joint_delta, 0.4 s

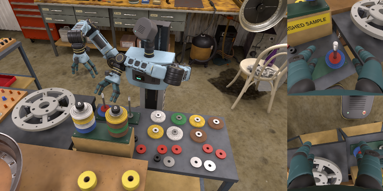R joints 13 137 15 108 -36 99 114, 329 -316 984, 0 0 -100, 0 100 0, 112, tips 19 -66 131, 19 66 131, -19 66 131, -19 -66 131. L joints 118 -1 -84 102 -112 88 0, 423 -146 925, 74 -21 -64, -27 -96 0, 95, tips 19 56 131, 19 -55 131, -19 -55 131, -19 55 131. Torso joints 440. Base. Camera 1088 273 1610, -71 -21 -67, -29 96 1

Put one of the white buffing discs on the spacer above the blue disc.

R498501501499501499500500 L553568598523586557433502t500501500i500498500m500498500r500502500 B500500500
